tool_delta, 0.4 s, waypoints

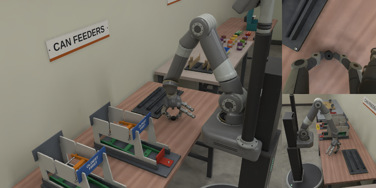R 146 922 1429, 7 97 21, 100 -6 -4, 26, tips 0 -26 176, 30 124 157, 0 23 178, -30 124 157. Base. Camera 1748, -3 46 89, 100 7 0

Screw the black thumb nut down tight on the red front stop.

R501501495499500500483t500511496i500488509m500482494r500489509 B500500500
